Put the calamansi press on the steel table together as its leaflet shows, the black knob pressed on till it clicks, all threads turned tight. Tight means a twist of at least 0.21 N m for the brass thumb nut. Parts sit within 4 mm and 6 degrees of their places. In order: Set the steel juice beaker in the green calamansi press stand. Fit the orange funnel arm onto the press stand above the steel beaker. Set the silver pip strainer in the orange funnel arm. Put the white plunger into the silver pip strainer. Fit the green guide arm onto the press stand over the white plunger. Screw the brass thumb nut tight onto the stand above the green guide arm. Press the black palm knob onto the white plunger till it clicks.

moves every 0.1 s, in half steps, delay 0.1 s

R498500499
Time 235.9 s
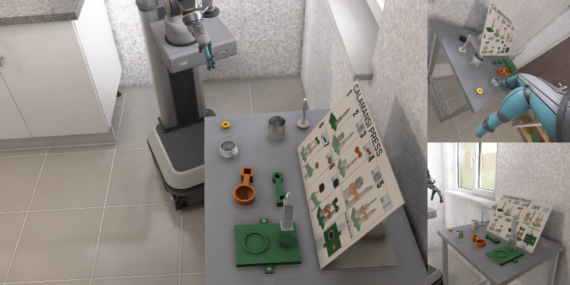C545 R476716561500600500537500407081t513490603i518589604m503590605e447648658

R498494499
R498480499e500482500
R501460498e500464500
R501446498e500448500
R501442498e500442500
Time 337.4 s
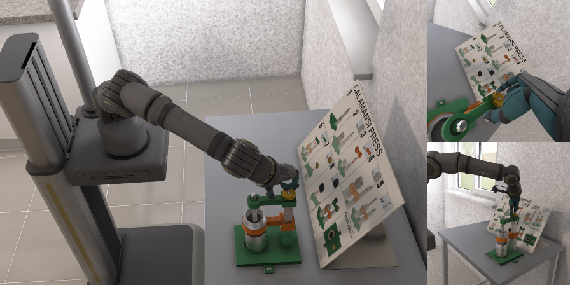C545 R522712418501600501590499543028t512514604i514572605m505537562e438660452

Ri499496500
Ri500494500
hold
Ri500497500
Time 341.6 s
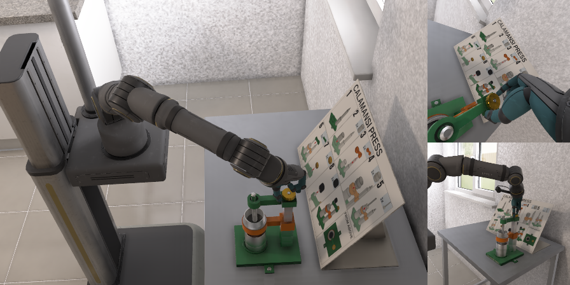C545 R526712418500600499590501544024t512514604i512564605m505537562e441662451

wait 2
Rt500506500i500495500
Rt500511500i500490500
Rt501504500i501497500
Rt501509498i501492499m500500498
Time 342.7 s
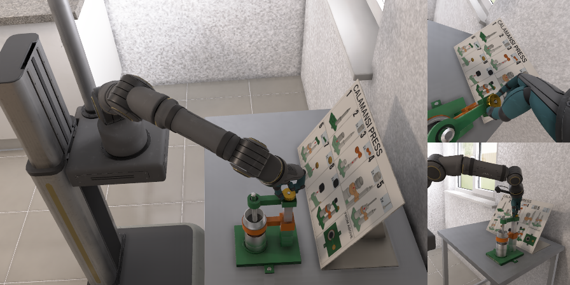C545 R525712418500600499590501543015t513520604i512558604m506537559e441662451

R500498503498552499500i503482495
R502498501498558499500
R500498500498560499500t504521494m500500498
R500498500500560500500
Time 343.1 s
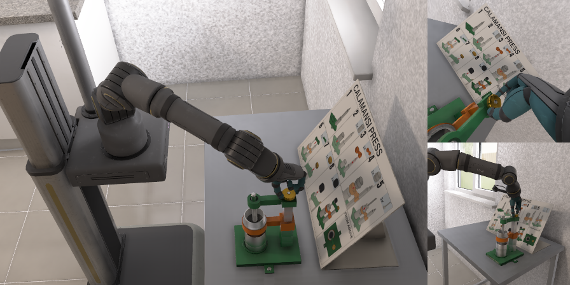C545 R525712419500600499598500520015t511520604i513557605m506537556e437655456

R500498500500558500500
R500498500500558500500t505520494m500501498
R502498501498558499500
R502498501498560499500
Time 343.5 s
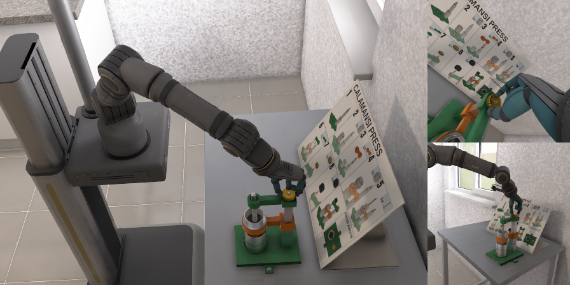C545 R525712419499600499599500488015t511521604i513558605m506537554e436650463

R502498501498560499500
R502498501500560500500
R502498501500558500500
R502498501500558500500
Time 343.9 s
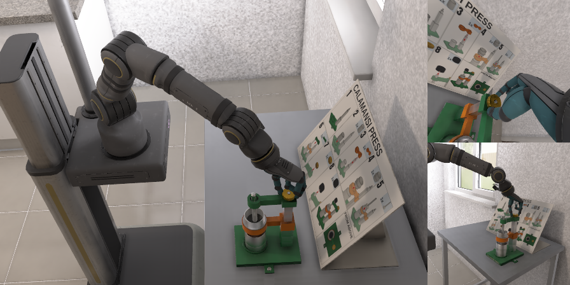C545 R525712419500600499590500457015t511521604i513558605m506538553e438646471

R500498500498558499500
R500498500498560499500
R500498500500560500500
R502498501500560500500
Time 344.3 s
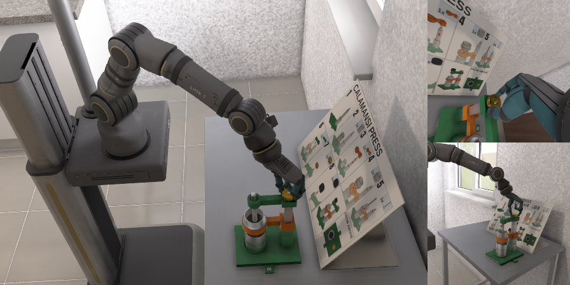C545 R525712419500600500573500431015t511521604i513558605m506538553e442645477

R500498500499560502500
R500498500499554502500t506519494
R500498500499542502500
R500498500499532502500
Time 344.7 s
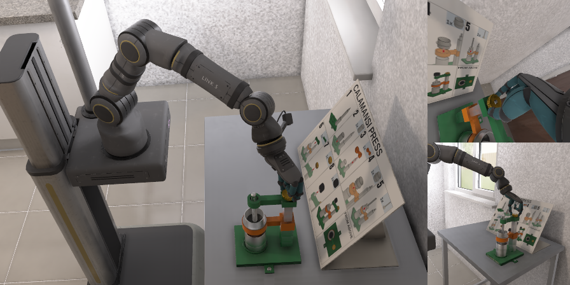C545 R526712419500600500548500412014t510521604i513558605m506538553e446646481

R500498500499524502500t508519494
R500498500500522500500
R500498500500520500500
R500500500500498500500
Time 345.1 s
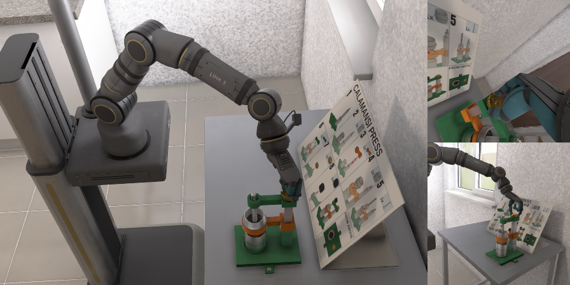C545 R526712419500600500534500406014t511521604i513558605m506538553e449648483

hold
hold
hold
hold
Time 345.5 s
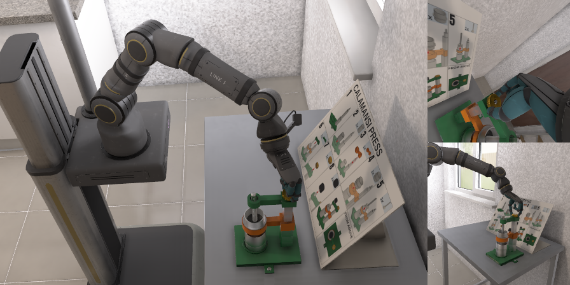C545 R526712418500600499534500406015t512521604i513558605m506538553e449648483

R500498500t507523492i503478492
R500498497500500500500t508528489i504473489
Rt508529489i504472488
R501498498500502500500t507530488i504471488
R500498500500512500500
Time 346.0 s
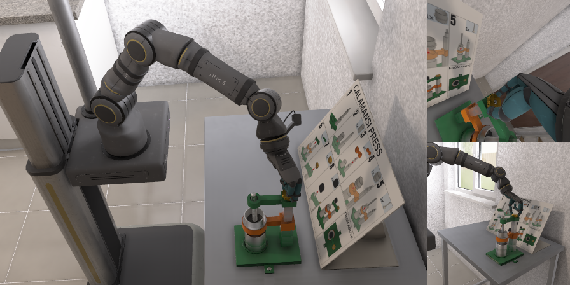C545 R526712418500600499535500406014t513521604i512557605m506538553e449647483

R500498500500522500500
R500498500500532500500
R500498500500536500500
R500498500500538500500
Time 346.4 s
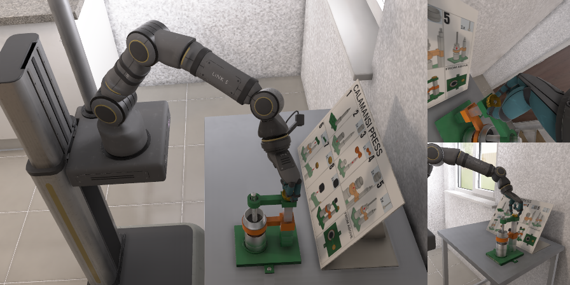C545 R526712418500600500527500404014t511521604i514557605m506538553e450648483

R500498500500538500500t510531488
R500498500500538500500
R500498500500538500500
R500498500500538500500
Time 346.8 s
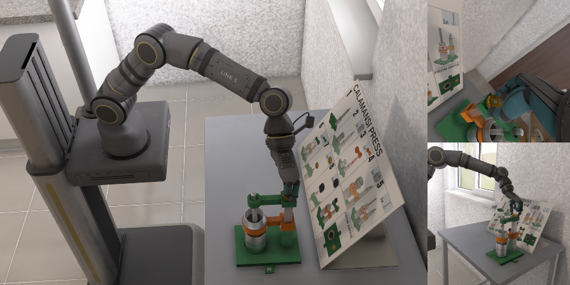C545 R526712418500600500508500400014t510521604i514557605m506538553e454651484

R498498499499538502500
R498498499499530502500t512531487
R500498500500522500500
R500500500500514500500t514532487
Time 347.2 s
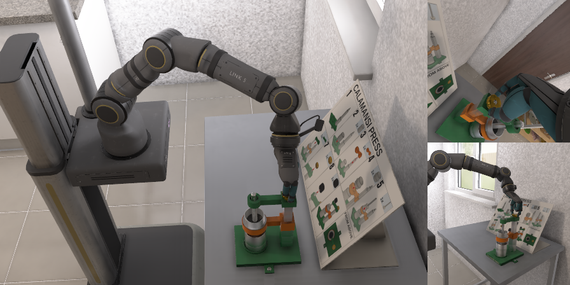C545 R526712418500600500489500401014t509521604i515557605m506538553e458655484

R500500500500498500500
hold
Rt515532487
hold
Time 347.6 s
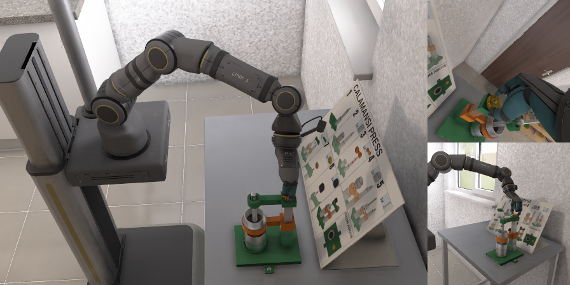C545 R526712418500600500487500401014t509521604i515557605m506538553e459655484

hold
R500498500500504500500t512526491i502476490
Rt505510498i500491498
Rt500499500i500501500
R500492500500502500500t500499500
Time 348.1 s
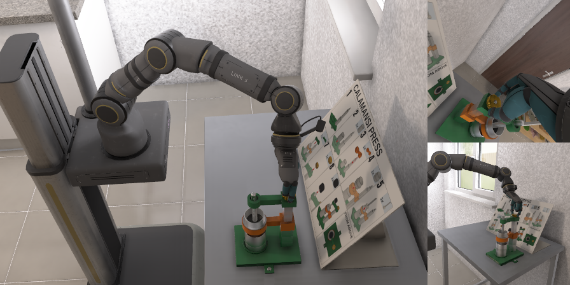C545 R526712418499600500487500401015t509520604i514557605m506538553e459655484

R499468502500500500500t501499500i500501500
R499434504500496500500t501498500i500501500
R496394526500490500500t501495500i500505500m500500501
R496368554500482500500t502490500i499511500m500499504
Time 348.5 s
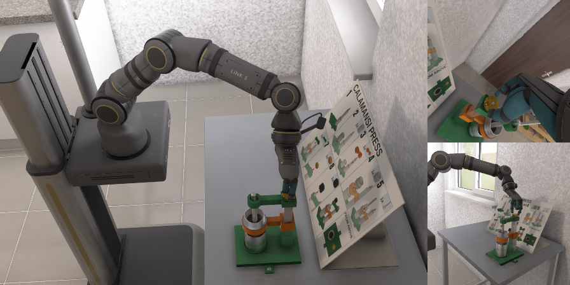C545 R526708418500600500487499401018t509518604i515559605m506538553e458655484

R499372599500472500500t503491500m500500505
R503390637500464500500m500500505
R515424666500452500500i499502500m500500505
R525452680502440501500t501499500
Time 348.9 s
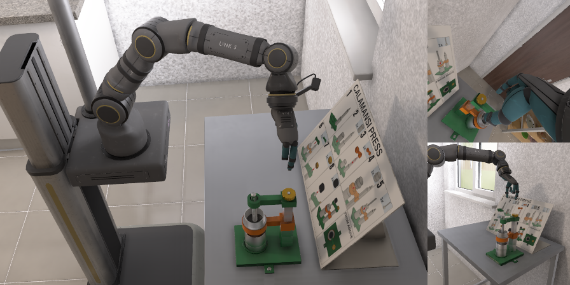C545 R525689431500600499500499400032t512509604i514570605m506538558e451648489

R539478684502426501500m500499503
R551498683502414501500
R561514674500406500500
R567526661500400500500
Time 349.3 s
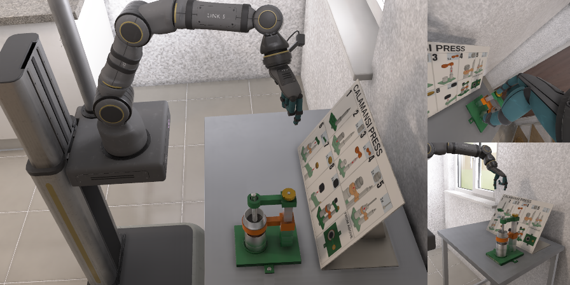C545 R530683459500600499535499406033t512508604i513570606m506537562e441642496

R574538648500398500500
R578548636503398500500
R585560625503396500500
R590570617503396500500
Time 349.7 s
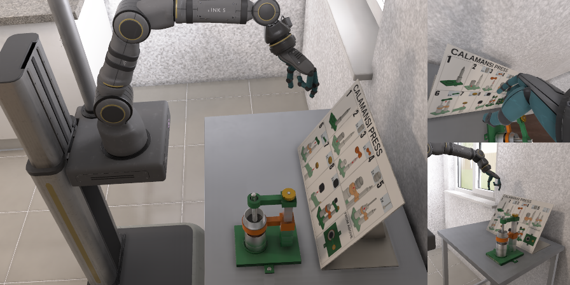C545 R541688483500600499579500438033t512508604i513570606m506536562e441641498

R595586611501398498500
R600602604501400498500
R602622593503406497500
R601638582504414498500
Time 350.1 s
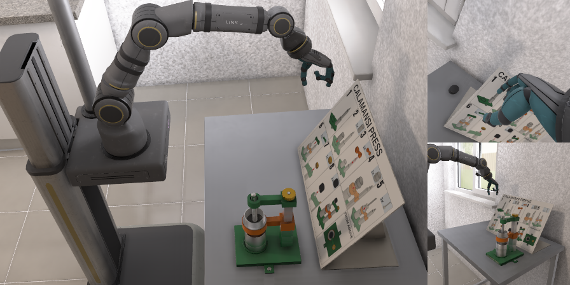C545 R555701502499600499599501489033t512508604i513570606m506536562e451647497

R591654565504426498500
R581668553504438498500
R564674536503452497500
R547672522503462497500
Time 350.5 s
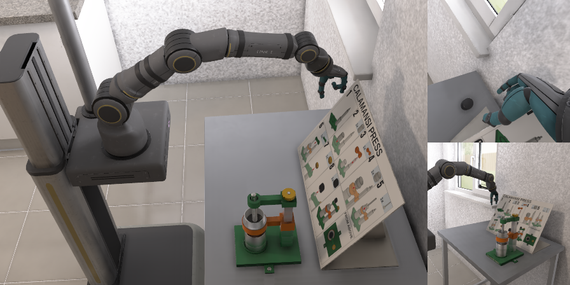C545 R569723515499600499595501532033t512508604i513570606m506536562e469665493

R531652510501474498500
R517626502501482498500
R508582499
R503546497
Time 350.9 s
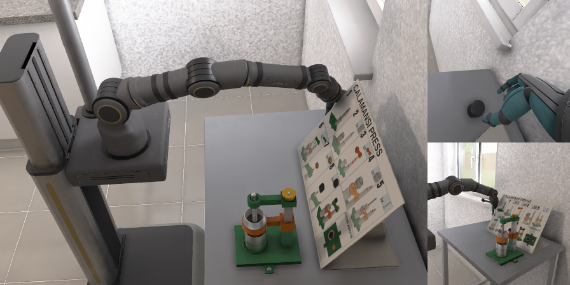C545 R576747518500600500588500548033t512508604i513570606m506536562e478685493

hold
hold
hold
hold
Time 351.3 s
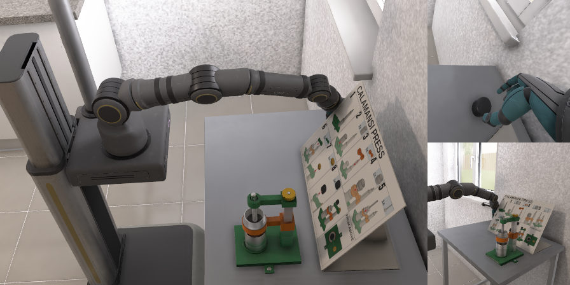C545 R576753518500600500587500550033t512508604i513570606m506536562e479689493

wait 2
R497516500502498501500
R494532500502496501500
R493544502
R496546502
